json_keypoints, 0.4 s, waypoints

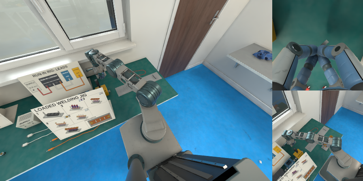R 711 217 65, 0 0 -100, 79 -61 1, 6, tips 0 -12 158, 10 0 159, 0 13 159, -11 0 158. Base. Head -23 57. Camera 5 136 772, 50 -21 -84, -39 -92 0
{"arm": {"points": [710.7, 217.8, 185.4, 700.9, 225.1, 65.3, 721.3, 209.3, 65.5], "thumb": [0.0, -12.1, 158.3], "index": [10.5, 0.0, 158.5], "middle": [0.0, 12.7, 158.5], "ring": [-11.0, 0.0, 158.1]}, "base": [0.0, 0.0, 0.000], "head": [-0.399, 1.001]}

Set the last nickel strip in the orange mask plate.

{"arm": {"points": [630.6, 135.2, 210.2, 621.5, 138.7, 90.2, 640.6, 132.7, 90.2], "thumb": [0.0, -9.3, 157.4], "index": [6.5, 0.0, 156.8], "middle": [0.0, 7.6, 156.4], "ring": [-8.0, 0.0, 156.5]}, "head": [-0.398, 0.999]}
